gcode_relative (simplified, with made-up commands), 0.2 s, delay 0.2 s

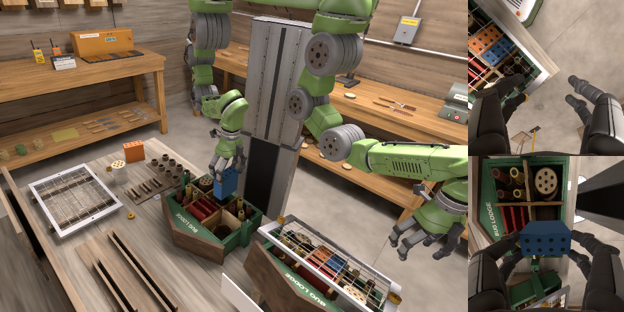R 236 -16 1010, 0 -1 -100, -97 25 0, 77, tips 19 -48 147, 18 45 147, -18 45 147, -18 -47 147. L 289 541 1062, 0 0 -100, -54 84 0, 70, tips 19 43 147, 18 -43 147, -18 -43 147, -18 43 147. Base. Camera 864 310 1581, -74 -36 -57, -48 87 7

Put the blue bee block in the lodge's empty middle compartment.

T1 G91 G1 X-0.3 Y0.0 Z-0.4 A0.0 B0.0 C0.0 S62.0
